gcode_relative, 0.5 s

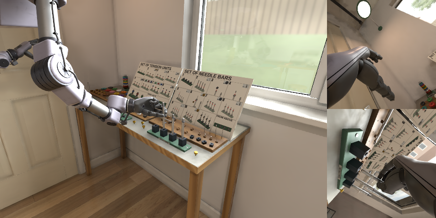R 218 -587 114, -22 -97 -9, 98 -22 -2, 4, tips 15 39 123, 21 58 125, 5 57 124, -12 43 56, -28 41 51. L 289 257 339, 92 -15 -37, -34 20 -92, 96, tips 15 12 123, 26 -105 124, 5 -106 125, -16 -106 122, -40 -102 103. Base. Camera -482 -909 434, 85 39 -35, 42 -91 1

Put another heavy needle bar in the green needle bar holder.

T1 G91 G1 X-0.2 Y-0.7 Z-3.3 A1.5 B0.5 C-0.7 S0.0
